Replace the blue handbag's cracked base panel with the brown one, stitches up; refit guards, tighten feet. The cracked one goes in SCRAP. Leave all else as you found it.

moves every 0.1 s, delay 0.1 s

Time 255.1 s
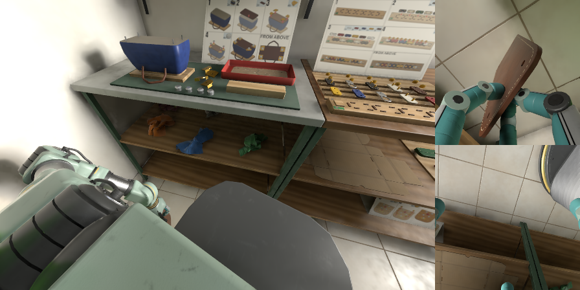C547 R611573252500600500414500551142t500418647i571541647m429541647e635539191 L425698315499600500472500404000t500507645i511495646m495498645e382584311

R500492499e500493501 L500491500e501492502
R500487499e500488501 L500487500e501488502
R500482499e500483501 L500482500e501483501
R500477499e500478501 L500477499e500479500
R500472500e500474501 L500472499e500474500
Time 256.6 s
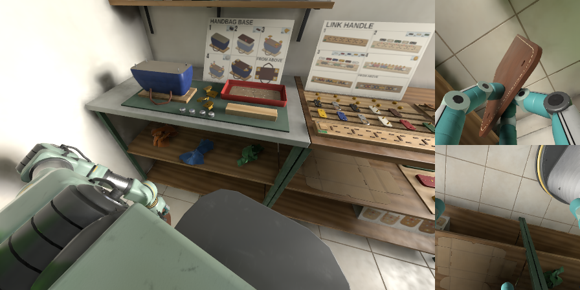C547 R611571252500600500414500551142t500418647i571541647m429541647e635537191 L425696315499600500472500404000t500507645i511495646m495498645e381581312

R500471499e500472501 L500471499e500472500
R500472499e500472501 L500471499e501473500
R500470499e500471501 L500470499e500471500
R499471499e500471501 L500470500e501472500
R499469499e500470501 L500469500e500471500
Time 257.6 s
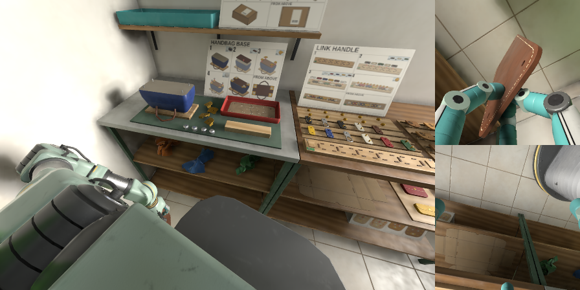C547 R611571252500600500414500551142t500418647i571541647m429541647e635538191 L425696315499600500472500404000t500507645i511495646m495498645e381582312

R500473499e500474501 L500473500e500474500
R500474499e500474500 L500473500e500475500
R500475499e500475501 L499474499e500476500
R500475499e500476501 L500474499e500476500
R500475499e500476501 L499475499e500476500
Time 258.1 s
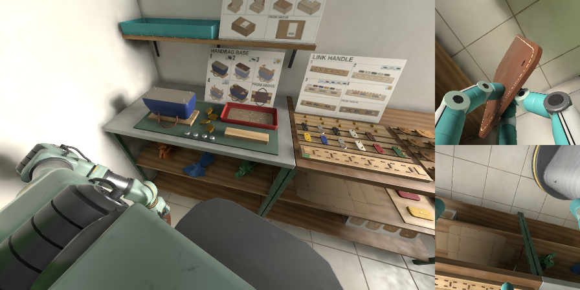C547 R611571252500600500414500551142t500418647i571541647m429541647e635537191 L425695315499600500472500404000t500507645i511495646m495498645e381581312

R499475499e500476501 L500475499e501476500
R499473499e500474501 L500473499e501474500
R499471499e500472501 L500471499e501473500
R500471499e500472501 L500471500e500472500
R500472499e500473501 L500472500e500473500
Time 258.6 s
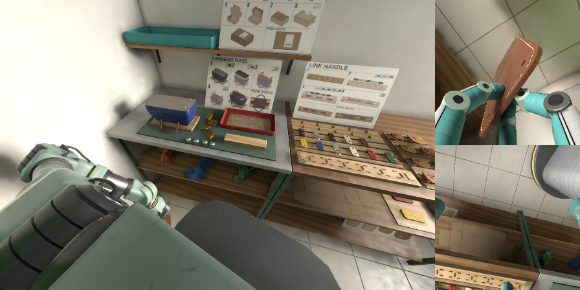C547 R611571252500600500414500551142t500418647i571541647m429541647e635538191 L425696315499600500472500404000t500507645i511495646m495498645e381582312

R500472499e500473501 L500472500e500473500
R500472499e500473501 L500472499e501473500
R500472498e500472500 L500472499e501473500
R499474498e500473500 L500474499e502474500
R499478498e500476499 L500477499e502477500
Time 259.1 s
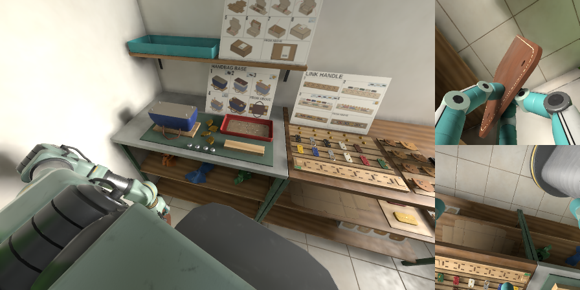C547 R611572252500600500414500551142t500418647i571541647m429541647e635538191 L425696315499600500472500404000t500507645i511495646m495498645e382582311

R499482499e500481500 L500481499e501482500
R500487499e500487501 L499487500e501488500
L499492500
hold
hold
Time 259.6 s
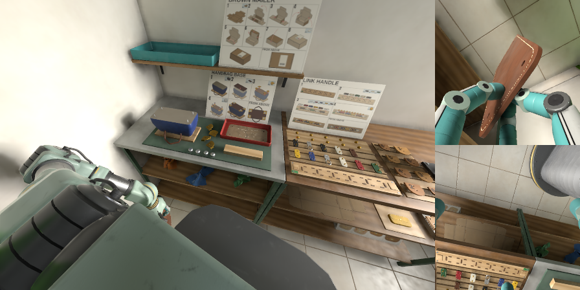C547 R611573252500600500414500551142t500418647i571541647m429541647e635540191 L425698315499600500472500404000t500507645i511495646m495498645e382584311

hold
L504492504
L509485510500499500500
L516477519500498500500
L521471525
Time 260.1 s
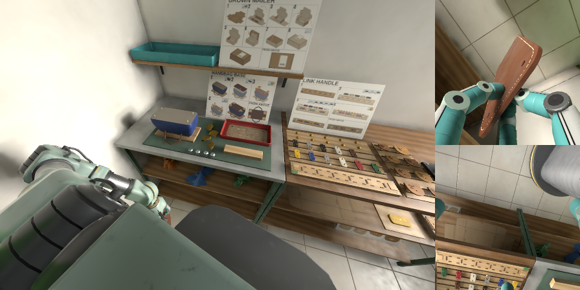C547 R611573251500600500414500551142t500418647i571541647m429541647e635540191 L427696317499600500472500404000t500507645i511495646m495498645e382583312

L526464532500497500500
L530457537500497500500
L532450539500496500500
L532445540500496500500
L530441537500496500500
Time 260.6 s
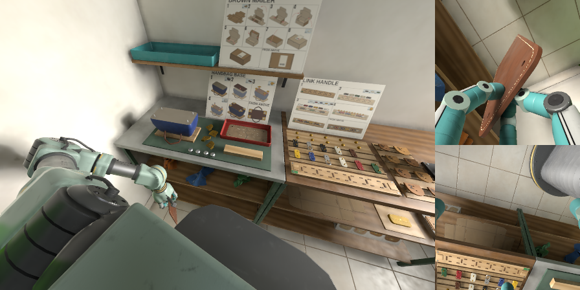C547 R611573251500600500414500551142t500418647i571541647m429541647e635540191 L436683328499600500476500403000t500507645i511495646m495498645e384579316

L528438534500496500500
L526435530500496499500
L523432526500496500500
L520430522500496500500
L517427518500496500500
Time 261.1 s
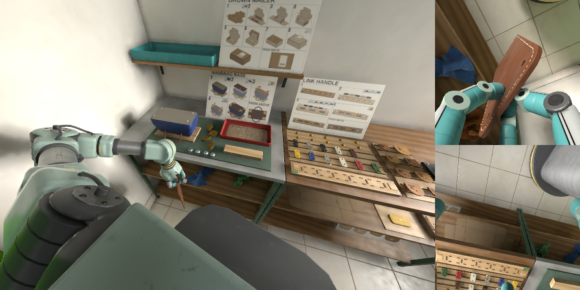C547 R611573251500600500414500551142t500418647i571541647m429541647e635539190 L447659342500600500482500402000t500507645i511495646m495498645e386573321

L514426514500496500500
L512425511500496500500
L510424508500496500500
L509424506500496500500
L507423503500496500500
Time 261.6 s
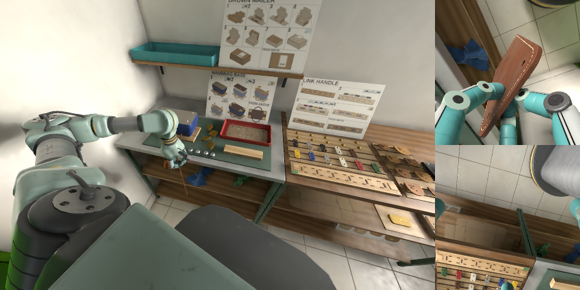C547 R611573251500600500414500551142t500418647i571541647m429541647e635539190 L453631348500600500487500401000t500507645i511495646m495498645e387566325

L506424501500497500500
L505423500500497500500
L507424500500496500500
L516428503500496500500
Re500500503 L528434507500496500500e534468529
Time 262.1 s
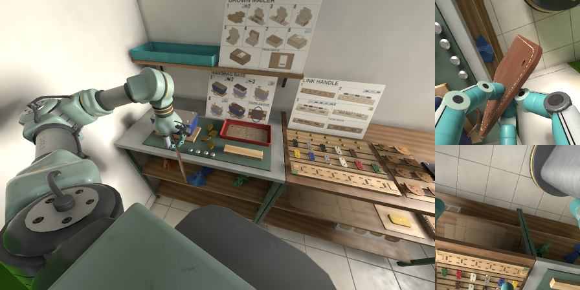C547 R611573251500600500414500551142t500418647i571541647m429541647e635539190 L456601349500600501492501400000t500507645i511495646m495498645e391558329

L544449512499496500500e544464533
L556464517500496500500e553462534
L565480520500496500500e559466533
L569490522501496500500e564474531
L571496523500496500500e568484529
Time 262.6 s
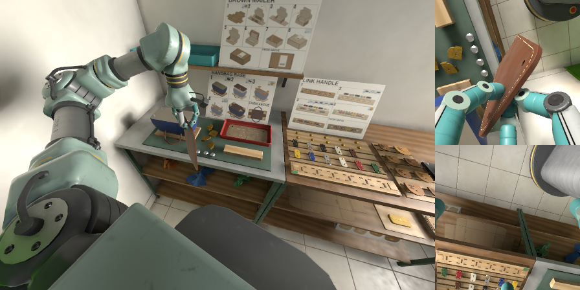C547 R611573251500600500414500551142t500418647i571541647m429541647e635540190 L472582354500600500498500400000t500507645i511495646m495498645e407545341

L571499523501496500500
L571500523500496499500
L571500523501496499500
L571500522501496499500
L569500522501497499500e574504509
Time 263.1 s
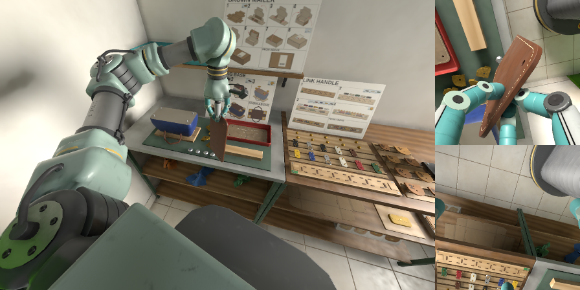C547 R611573251500600500414500551142t500418647i571541647m429541647e634540190 L503582364500600500504500400000t500507645i511495646m495498645e439539351

L563500520501497499500
L556500518500497499500
L545500515
L535500511500498499500
L521499507
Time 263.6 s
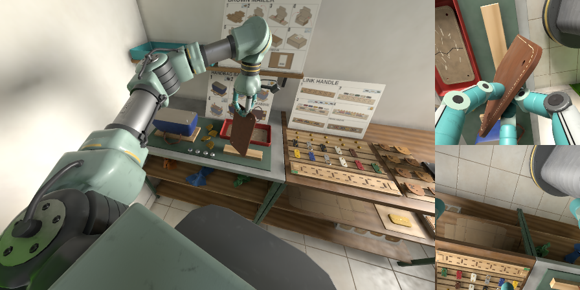C547 R610573251500600500414500551142t500418647i571541647m429541647e634540190 L527582372500600499508499400000t500507645i511495646m495498645e463540351

L510499503
hold
L499499500501500500500
hold
hold
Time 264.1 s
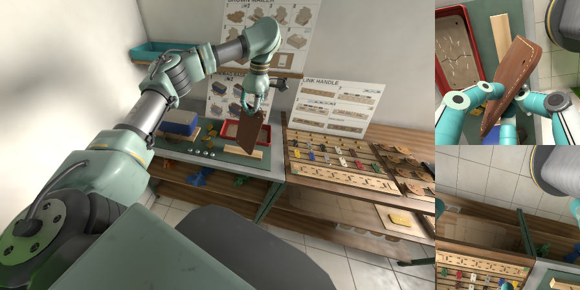C547 R610573251500600500414500551142t500418647i571541647m429541647e634540190 L531582373500600500509500400000t500507645i511495646m495498645e466540351

L497499498502500497500
L494500496504500495500
L490502494507500490500
L487503491509500487500
L484505490511500484500e455528504
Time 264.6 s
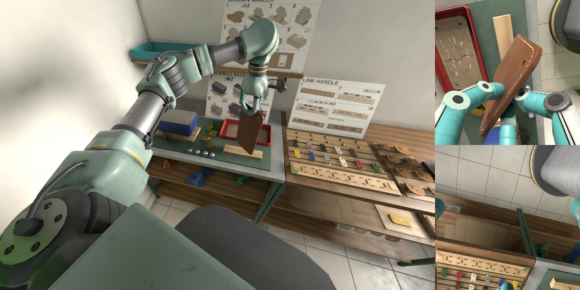C547 R610573251500600500414500551142t500418647i571541647m429541647e634540190 L530583373504600504509503400000t500507645i511495646m495498645e462542352

Re500498502 L483505488512500482500e453533502
L482509487513500481500
L482510487514500480500
L481514487514500479500
L481518487515500479500
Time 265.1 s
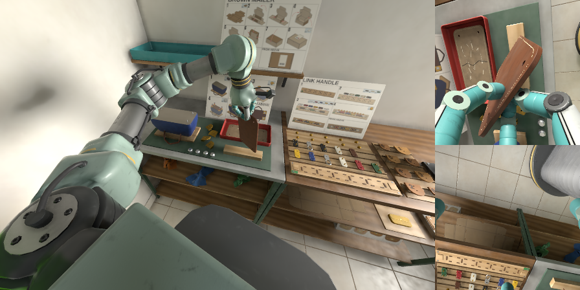C547 R610573251500600500414500551142t500418647i571541647m429541647e634539190 L525586369527594519511517402000t500507645i511495646m495498645e443554352

L481519487515500479500
L482520486515500479500
L483521487514500479500
L483522487514500480500
L484522488514500481500
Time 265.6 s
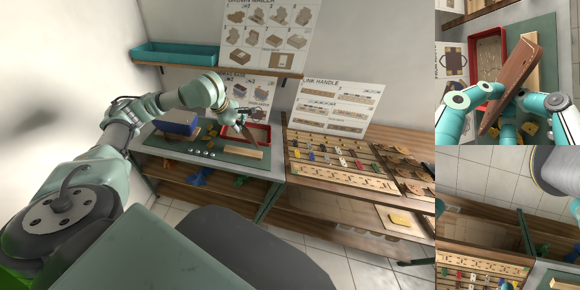C547 R611573251500600500414500551142t500418647i571541647m429541647e634539190 L519594365552577537519532407000t500507645i511495646m495498645e422571346

L484521488514500481500
L485520489513500482500
L486519490513500483500
L488517491512500484500
L489516491511500486500
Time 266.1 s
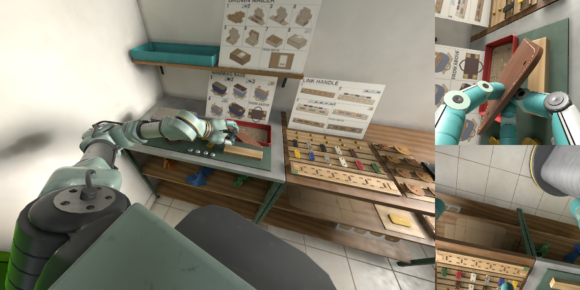C547 R611573251500600500414500551142t500418647i571541647m429541647e634539190 L514602361568555548528541413000t500507645i511495646m495498645e405584334

L491513493509500488500
L492511493508501490500
L494507495506501493500
L496505496504500495500
hold
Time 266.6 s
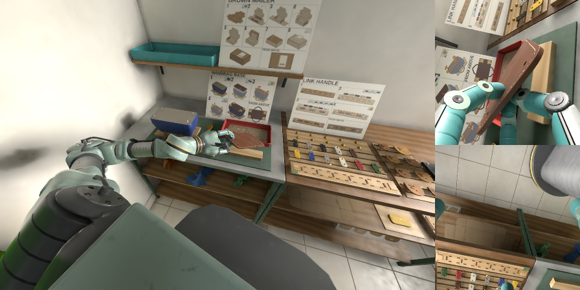C547 R611573251500600500414500551142t500418647i571541647m429541647e635539190 L511608359576537553534546418000t500507645i511495646m495498645e396591323

hold
L499499499501500499500
hold
hold
hold
